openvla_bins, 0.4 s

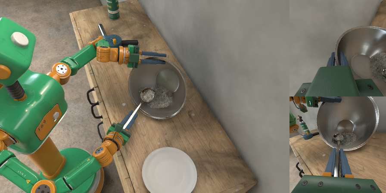R -48 75 970, 41 -56 72, 84 54 -5, 12. L 70 -147 932, 98 5 17, -11 94 33, 16. Camera 878, 0 -60 -80

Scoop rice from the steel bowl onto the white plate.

146 138 123 91 160 99 25 128 128 128 128 128 128 1
